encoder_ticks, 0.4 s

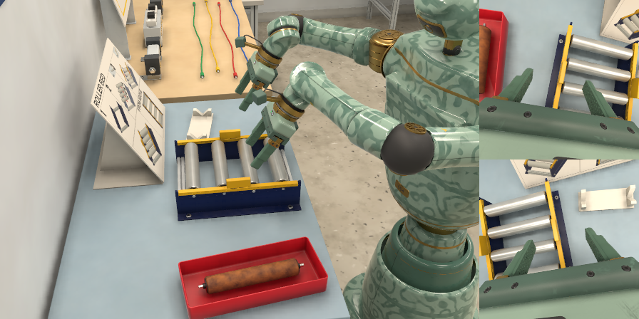R joints 94 64 -63 127 -154 123 28, 499 -306 192, 51 -13 -85, -24 -97 0, 85. L joints 113 8 -90 93 -140 95 45, 563 -57 188, 55 -14 -82, -25 -97 0, 85. Torso joints 264. Camera 936 873 879, -28 -77 -58, -94 35 -2
3114,2779,1326,3498,294,3447,2366,85,3334,2140,1020,3104,460,3131,2555,85,264

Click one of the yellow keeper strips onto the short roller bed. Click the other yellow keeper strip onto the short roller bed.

done
